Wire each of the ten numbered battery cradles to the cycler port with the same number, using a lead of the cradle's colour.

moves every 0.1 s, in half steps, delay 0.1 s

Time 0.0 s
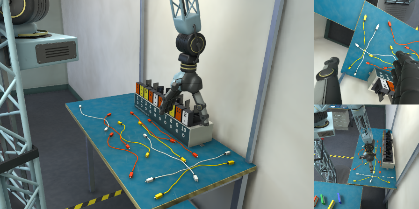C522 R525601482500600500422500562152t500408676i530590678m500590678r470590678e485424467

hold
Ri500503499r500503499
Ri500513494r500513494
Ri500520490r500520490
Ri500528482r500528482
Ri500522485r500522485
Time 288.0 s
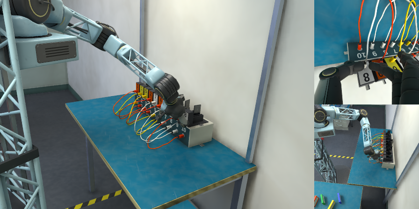C522 R524635541527580554441470575011t500482658i530595676m500516661r470595676e426540578

R436440462475508504500t500493500i500520488m500507499r500523486e423474530
R420442460468508506500t500490501i500517489m500510500e403472533
R417444461465508506500t500488502i500511491m500511500r500513490e398470529
R425454464468508506500t500491501i500510492m500509500r500508493e403474523
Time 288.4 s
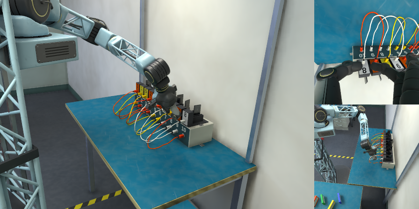C522 R512623533527588539445481581023t500476658i530614665m500522660r470616665e413535584

R436460469474506505500r500506495e418478516
R443464473475504506500e429480512
R451470476478504506500t500499499i500501499e437486508
R469482484485504504500
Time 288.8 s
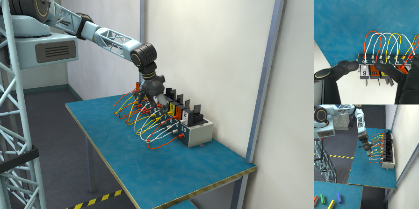C522 R498615526525595520448495586040t500467658i530624657m500531660r470624657e395530587

hold
R498500499
hold
R500500500
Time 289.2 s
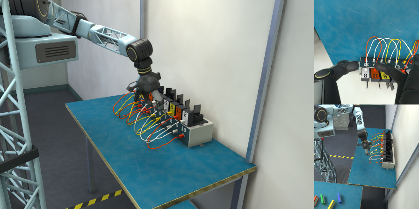C522 R494612524524596514450500587041t500467657i530624657m500531660r470624657e390529588

hold
hold
hold
hold
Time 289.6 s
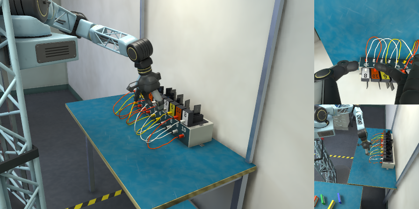C522 R494612524524596514450500587041t500467657i530624657m500531660r470624657e390529588

hold
hold
hold
hold
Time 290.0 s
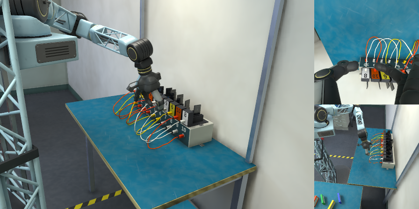C522 R494612524524596514450500587041t500467657i530624657m500531660r470624657e390529588

hold
hold
hold
hold
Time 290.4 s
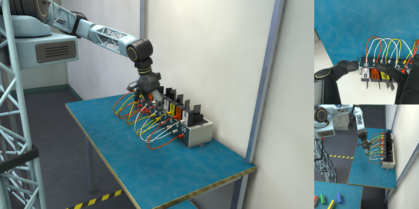C522 R494612524524596514450500587041t500467657i530624657m500531660r470624657e390529588

done
